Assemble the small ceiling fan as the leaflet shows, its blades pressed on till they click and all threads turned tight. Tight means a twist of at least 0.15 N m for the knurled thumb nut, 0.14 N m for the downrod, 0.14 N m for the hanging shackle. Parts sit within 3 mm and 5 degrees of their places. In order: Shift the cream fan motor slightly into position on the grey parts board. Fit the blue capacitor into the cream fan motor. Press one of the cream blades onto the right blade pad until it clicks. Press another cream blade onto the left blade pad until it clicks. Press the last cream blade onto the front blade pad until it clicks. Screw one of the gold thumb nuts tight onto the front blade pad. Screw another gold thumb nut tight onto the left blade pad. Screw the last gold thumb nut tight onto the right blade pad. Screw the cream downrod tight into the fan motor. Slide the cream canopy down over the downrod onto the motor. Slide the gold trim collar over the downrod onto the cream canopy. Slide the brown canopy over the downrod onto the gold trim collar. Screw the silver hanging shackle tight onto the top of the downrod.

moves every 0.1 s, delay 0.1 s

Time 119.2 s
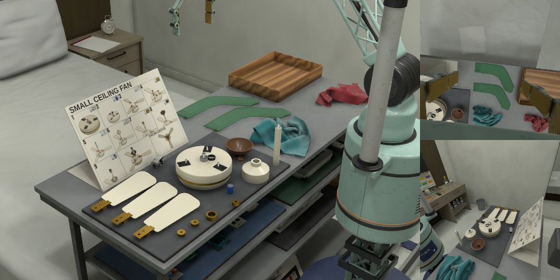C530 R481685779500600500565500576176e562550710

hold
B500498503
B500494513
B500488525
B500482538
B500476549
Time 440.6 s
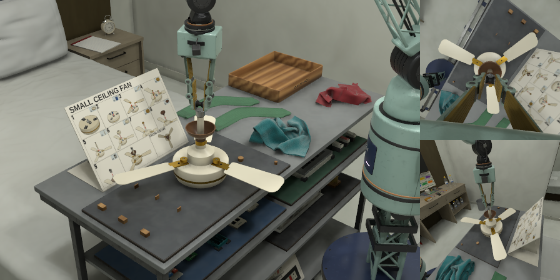C530 R491696643500600500408500539029e583539659

R500500500500539500500
R500500500500539500500
R500500500500539500500
R500500500500539500500
R500500500500540500500
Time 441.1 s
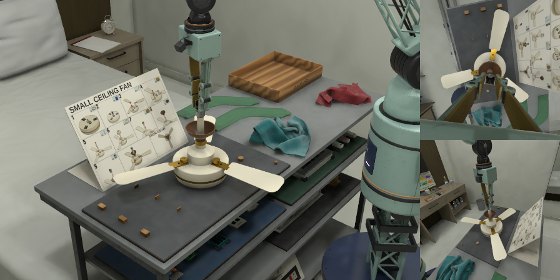C530 R491696643500600500459500591029e583539659

R500500500500540500500
R500500500500539500500
R501500500500539500500
R501500500500539500500
R500500500500539500500
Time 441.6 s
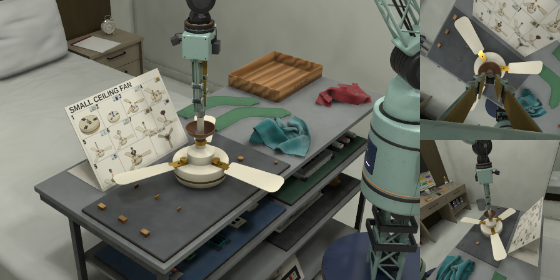C530 R491697643500600500534500594029e583539659

R500500499500538500500
R500500499500539500500
R500500499500539500500
R500500500500539500500
R500500499500539500500
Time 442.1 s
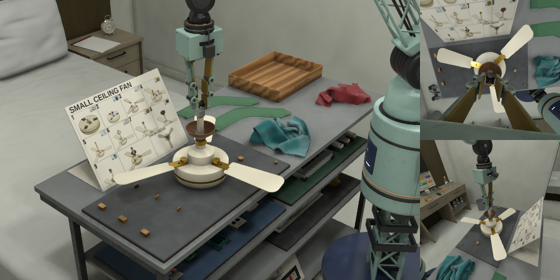C530 R491697643500600500589500546029e582539659

R500500499500539500500
R500500499500539500500
R500500499500539500500
R500500499500539500500
R500500499500539500500
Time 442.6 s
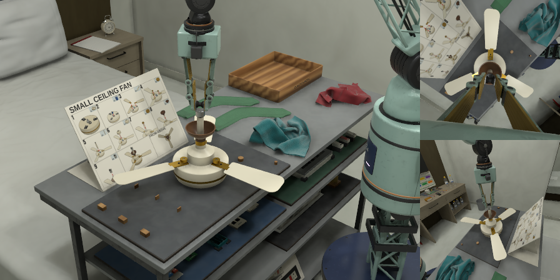C530 R491697643500600500596500472029e582539659

R500500499500539500500
R500500499500539500500
R500500499500539500500
R500500499500539500500
R500500499500533500515
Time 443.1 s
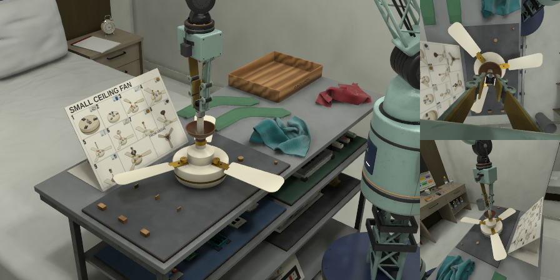C530 R492697643500600500551500414029e583539659

R500500499500517500500
R499500500500505500500
hold
R500500500500493500500
R501500499500477500500
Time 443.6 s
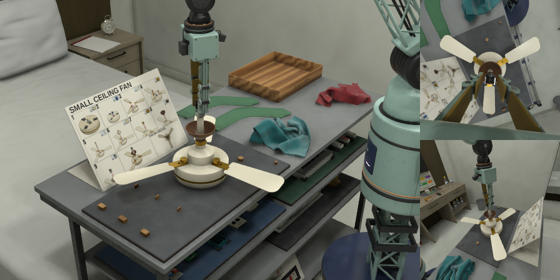C530 R491697643500600500540500408044e582539659

R500500500500465500500
R500500500500461500500
R500500500500461500500
R500500500500461500500
R500500500500461500500
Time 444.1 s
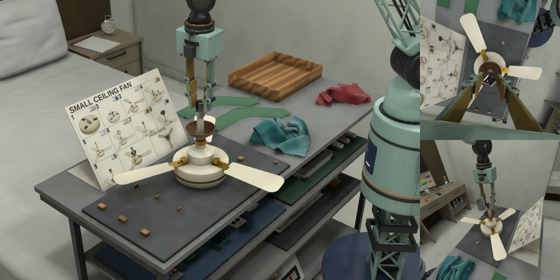C530 R491697643500600500590500457044e583539659

R500500500500461500500
R500500500500461500500
R500500500500461500500
R500500500500461500500
R500500500500461500500
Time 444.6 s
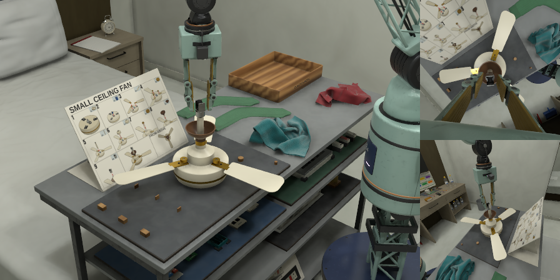C530 R491697643500600500595500531044e583539659

R500500500500461500500
R500500500500461500500
R500499500500461500500
R499500500500461500500
R500500500500462500500
